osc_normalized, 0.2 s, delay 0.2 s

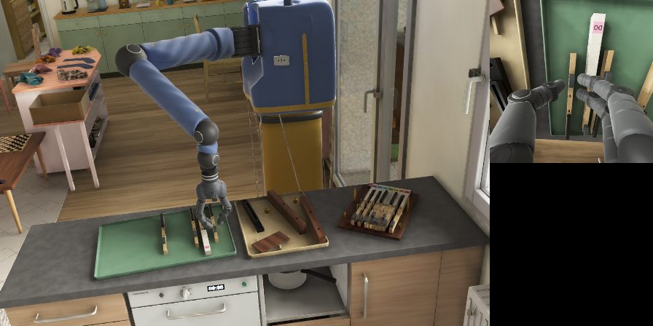R 740 -381 64, 1 -3 -100, 14 -99 3, 19, tips 0 -22 177, 15 20 178, -15 20 178. Base. Camera 2379 -223 1131, -89 -1 -45, 3 100 -8

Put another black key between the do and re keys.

[0.003, -0.003, -0.021, 0.000, 0.000, -0.007, 0.75, 0.000, 0.000, 0.000, 0.000, 0.000, 0.000, 0.000, 0.000, 0.000, 0.000, 0.000, 0.000]
